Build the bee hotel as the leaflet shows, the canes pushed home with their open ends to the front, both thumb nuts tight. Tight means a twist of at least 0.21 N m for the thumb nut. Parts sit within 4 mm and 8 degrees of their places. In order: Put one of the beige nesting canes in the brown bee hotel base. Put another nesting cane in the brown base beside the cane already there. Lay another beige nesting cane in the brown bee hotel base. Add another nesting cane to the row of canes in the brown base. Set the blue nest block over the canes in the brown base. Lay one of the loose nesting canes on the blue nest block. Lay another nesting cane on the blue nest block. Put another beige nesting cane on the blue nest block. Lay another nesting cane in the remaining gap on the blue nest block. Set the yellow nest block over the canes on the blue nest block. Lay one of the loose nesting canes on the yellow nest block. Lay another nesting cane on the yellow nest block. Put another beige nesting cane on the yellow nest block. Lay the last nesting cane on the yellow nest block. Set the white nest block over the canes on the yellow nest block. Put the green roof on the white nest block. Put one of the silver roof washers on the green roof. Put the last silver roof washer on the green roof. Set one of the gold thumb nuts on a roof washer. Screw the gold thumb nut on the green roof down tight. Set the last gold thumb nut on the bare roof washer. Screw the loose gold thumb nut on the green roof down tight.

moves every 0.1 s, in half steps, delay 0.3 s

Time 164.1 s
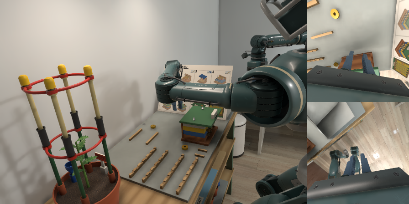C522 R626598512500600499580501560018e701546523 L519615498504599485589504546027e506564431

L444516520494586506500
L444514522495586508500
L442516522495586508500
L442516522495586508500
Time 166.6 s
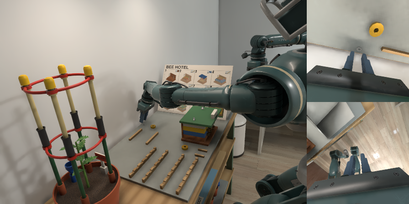C522 R626598512500600499580501560018e701546523 L471636515470594517450499413023e509571435

hold
L500506500500500498477
hold
L500506498
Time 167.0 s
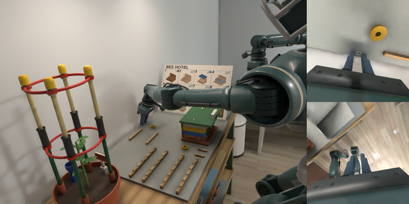C522 R626597512500600500580501560018e701546523 L471640515470594517450500413023e510573436

hold
hold
hold
L509478491
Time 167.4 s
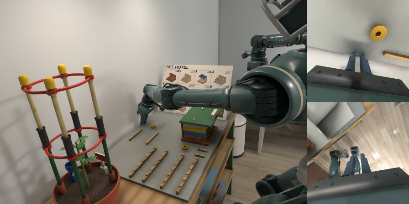C522 R626598512500600499580501560018e701546523 L471640515470594517450500413014e510573436

L521450482
L541440463
L560454445
L569464433
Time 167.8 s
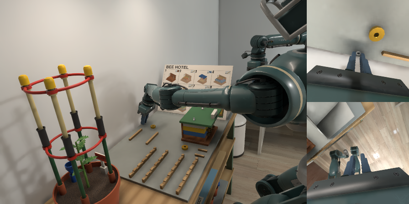C522 R626598512500600499580501560018e701546523 L472637514470594517450500413014e509572435

L573464433
L573464433
L573462433
L573462433e487474455
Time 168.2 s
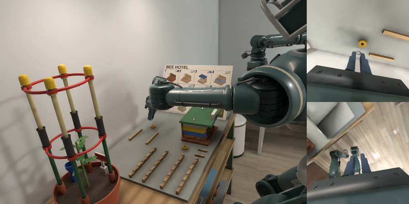C522 R626598512500600499580501560018e701546523 L485627503470594518450500413014e501565421

L573464435
L573464435
L571464435
L571464435
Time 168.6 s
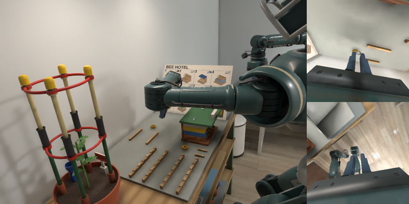C522 R626598512500600499580501560018e701546523 L500619490470594518450500413014e497560409

L573462435
L573464433
L571464435e503476490
L563468443e502476494
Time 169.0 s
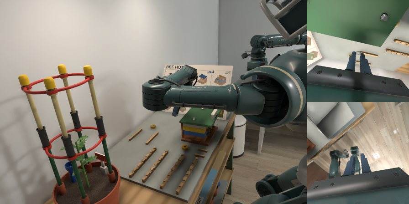C522 R626598512500600499580501560018e701546523 L518610475470594517450500413014e495556401

L552474454e502480498
L530486472
hold
hold
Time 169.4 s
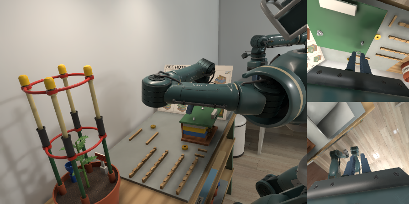C522 R626597512500600499580501560018e701546523 L530604464470594517450500413014e496552399

hold
L500514500
L498526500498500498500
L496528502
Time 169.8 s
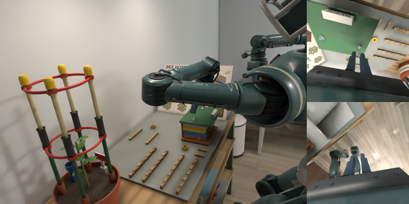C522 R626598512500600499580501560018e701546523 L532603462470594517450500413014e496551399

L498520502
L500510500
hold
hold
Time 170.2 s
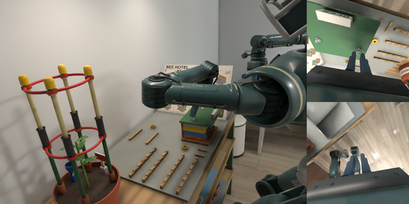C522 R626598512500600499580501560018e701546523 L532607462471594516450499413014e496553399

hold
L500502500498500500500
L500504500496500498500
L500506500
L500506500
L500506500
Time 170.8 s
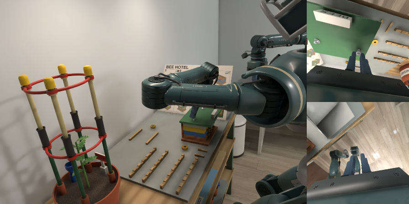C522 R626598512500600499580501560018e701546523 L532608462471594516450499413014e495554399

L500506500
hold
hold
hold
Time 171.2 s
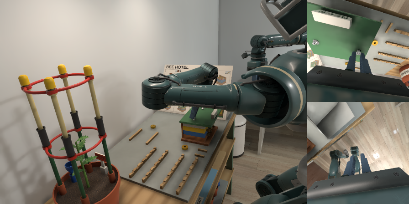C522 R626598512500600499580501560018e701546523 L532609462472595515450499413014e495554400

L500506500
L500512500500500500510
L500510500
hold
hold
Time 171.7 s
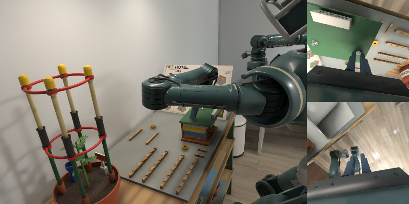C522 R626598512500600499580501560018e701546523 L532610462472595515450499413014e495555400

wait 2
L496476496500494498518
L491456491502484496500
L485466485505458492500
L484490479505434486500
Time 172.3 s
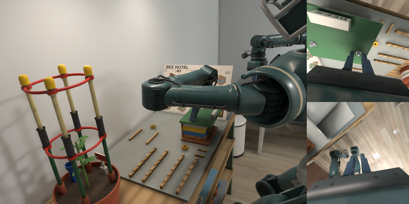C522 R626598512500600499580501560018e701546523 L532612462472595515450499413024e495555400

L482504477505422484500e498504480
L480510474505420484500e498504474
L480512472505420482500e499508466
L480512472505420482500e497514460
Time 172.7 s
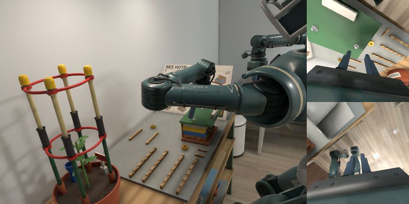C522 R626598512500600499580501560018e701546523 L529605459474596509476503403042e495554396

L482514475505422484500e499512462
L484516479507420485500e499514458
L485518481507422483500e503510458
L487522483505424482500e503512460
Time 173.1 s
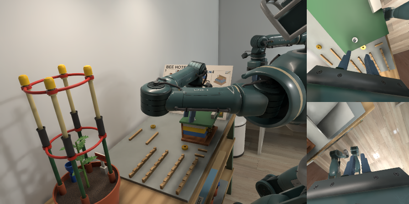C522 R626597512500600499580501560018e701546523 L525608453483599501534506406042e495556389

L487536483505436486500
L485552483505452490500
L489564487502474496500
L494564494500492498500
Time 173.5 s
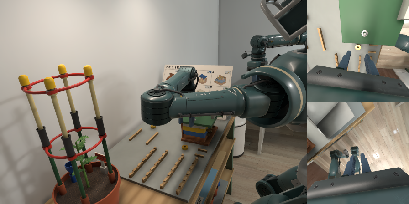C522 R626598512500600499580501560018e701546523 L522612449496600499580503441042e495558381

L498540498
L498514498
hold
hold
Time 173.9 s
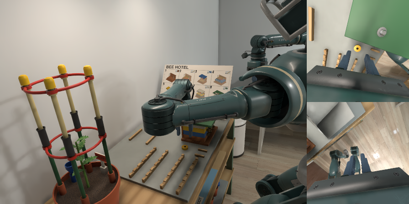C522 R626598512500600499580501560018e701546523 L520624446500600500592500460042e496563375

L500528502
L498554502
L498560500
L498548500
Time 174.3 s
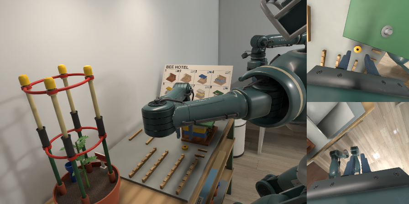C522 R626598512500600499580501560018e701546523 L520626446500600500592500460042e496563375

L500532500
L500518500
L500508500
hold
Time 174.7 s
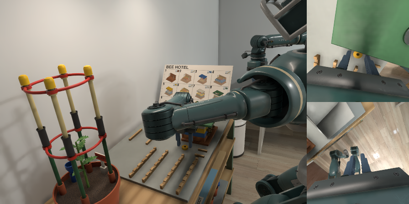C522 R626598512500600499580501560018e701546523 L519637446500600500592500460042e495567376

hold
L500500500500498500460
L500500500500498500460
L500500500500500500463
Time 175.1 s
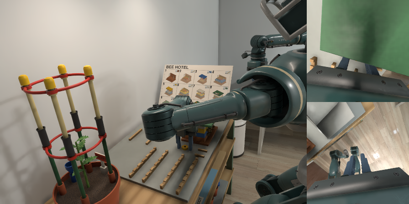C522 R626598512500600499580501560018e701546523 L519639446500600500592500460042e495568377

hold
hold
hold
L500464500
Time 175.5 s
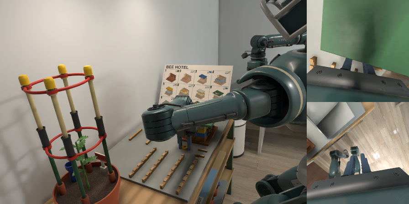C522 R626598512500600499580501560018e701546523 L519639446500600500592500460028e495568377

L500426500
Re500500500 L500400500e501466490
L502396502500498500500e502464500
L509404509500490500500
L517420515498476500500
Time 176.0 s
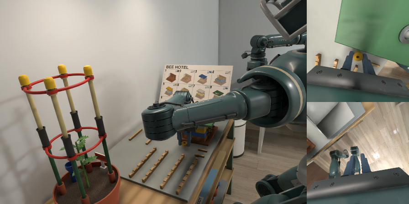C522 R626598512500600499580501560018e701546523 L519632446500600500592500460028e496566376

L517448517498450500500
L513472515500426500500
L511484511502414500500
L511486511502410500500e501486518
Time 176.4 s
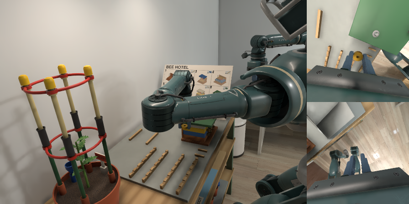C522 R626598512500600499580501560018e701546523 L522610448500600500596500472028e495558379

L513488513500410500500e499484518
L515490515500412498500e500488524
L515490515500410498500e500490524
L517490515502410500500e500488522
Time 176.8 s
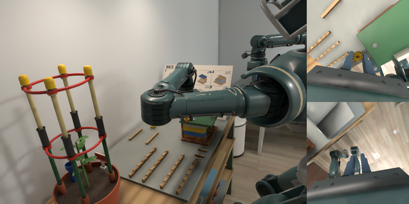C522 R626598512500600499580501560018e701546523 L524607450500600500597500526028e495557381

L517490515502410500500
L517492517500410500500
L517492519500410498500
L519492519500410500500
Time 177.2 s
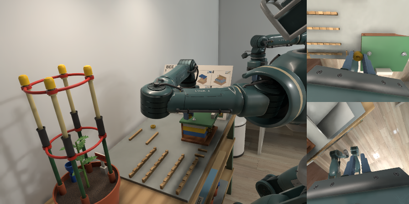C522 R626598512500600499580501560018e701546523 L527605454500600500562500579028e495554386

L519492517502412500500e504480524
L519494516502414500500
L517494515502420498500
L513494513500432498500
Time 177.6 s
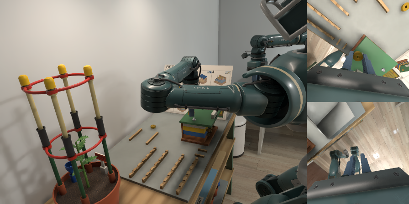C522 R626598512500600499580501560018e701546523 L531603458500600500501500600028e495552392

L507496509500458500500
hold
hold
hold
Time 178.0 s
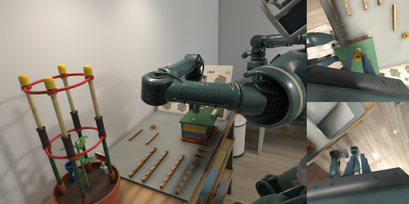C522 R626598512500600499580501560018e701546523 L534601461500600500443500582028e496549397

L498518498498500498500
L496534498
L496536500
L498526500
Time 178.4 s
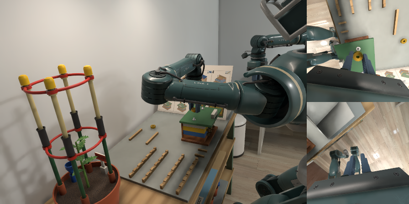C522 R626598512500600499580501560018e701546523 L535601461500600500441500581028e496549397

L498516500
L500510500500500498500
L500508500
L500510500500508500500
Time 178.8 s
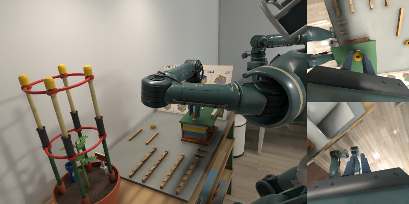C522 R626598512500600499580501560018e701546523 L534608461501600499441501581028e495552397

L500510500500548500500
L500504500500594500500
L502504500500618500500e500504502
L502502500500620498500
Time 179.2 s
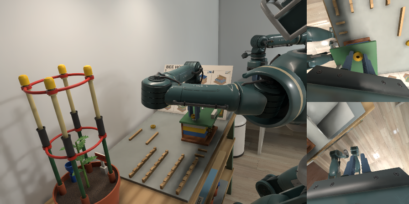C522 R626598512500600499580501560018e701546523 L534610461501600499442501582028e495553397

L502502500500620498500
L500502500500624498500
L500502500502622498500e502502500
L500502502502622498500
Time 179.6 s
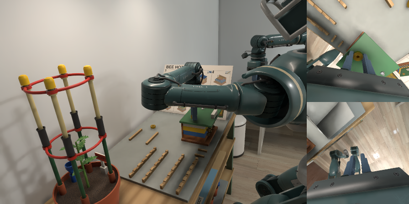C522 R626598512500600499580501560018e701546523 L534610461501600499513501599028e495554397

L502502502502622498500
L502502502502624498500
L502502502502622498500
L502502502500622498500e498502498
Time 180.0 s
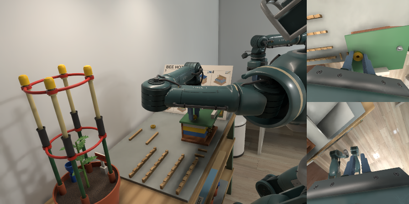C522 R626598512500600499580501560018e701546523 L534610461501600499590500543028e495555397

L502502502500622498500
L502502502500624498500
L502502502500622498500
L502502502500622498500e500504500
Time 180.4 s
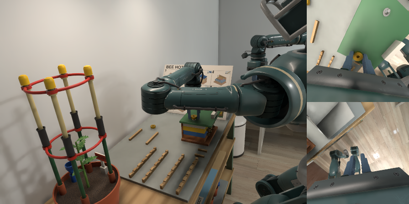C522 R626597512500600500580501560018e701546523 L533610461501600499595499469028e495556397

L502502502500622498500
L502502502500622498500
L504502502500622498500
L504502502500622498500e500502502
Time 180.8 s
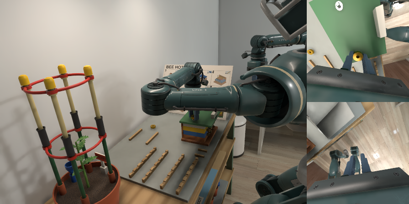C522 R626598512500600499580501560018e701546523 L533610461501600499536499407028e495557397

L504502502500622498500
L504502502500622498500
L502502500500622498500
L502502500500624498500e500502500
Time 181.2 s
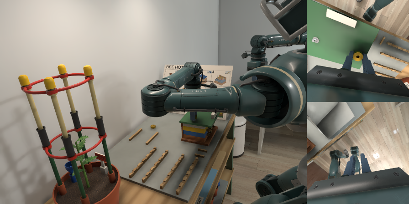C522 R626597512500600499580501560018e701546523 L533610461501600499442500418027e495558397

L502502500500622500500
L502502500500614500500
L502502500500574498500
hold
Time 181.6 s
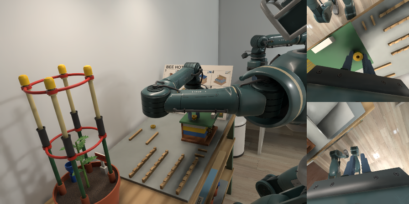C522 R626597512500600499580501560018e701546523 L533610461501600499402501482027e495559397

hold
hold
L502502500500500500510
L502502500500500500508
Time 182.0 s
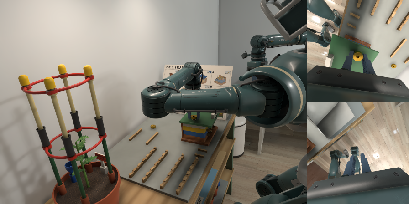C522 R626598512500600499580501560018e701546523 L534610461501600499406501535027e495560397

hold
hold
L500498500500474500500
L500498500500430500500
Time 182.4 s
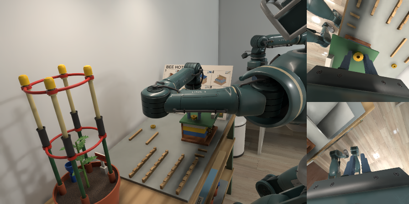C522 R626598512500600499580501560018e701546523 L534611461501600499407501536035e495560398

L500500500500398500500e500492498
L500500500498386500500
L500500500498384500500
L500500502500384500500
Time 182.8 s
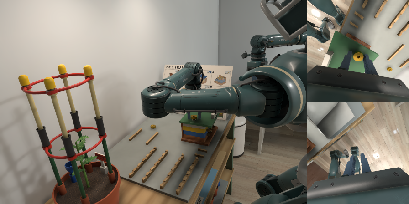C522 R626598512500600499580501560018e701546523 L534610461501600499401501514035e495560397

L500500500500382500500e500494498
L500500500500384500500
L500500500500384502500
L500502500498384502500e498494498
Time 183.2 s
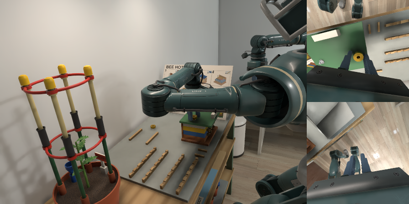C522 R626598512500600499580501560018e701546523 L534610461501600498424500436035e495559398

L500500500500384500500
L500500500500384500500
L500500500500384500500
L500500500500384500500e502490500
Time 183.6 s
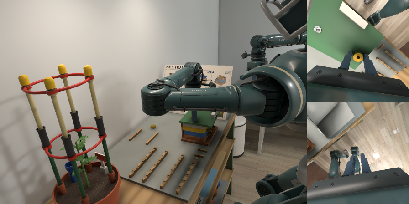C522 R626598512500600499580501560018e701546523 L534611461501600498497498400035e495558398

L500500500500384502500
L500500500500384502500
L500500500500384500500
L500500500500384500500e500494498
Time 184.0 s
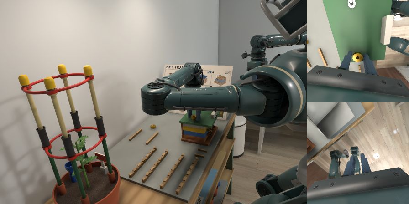C522 R626598512500600499580501560018e701546523 L534611461502600499573498432035e495557397

L500500500498382500500
L500500500498384500500
L500500500500382500500e502492500
L500500500500384502500
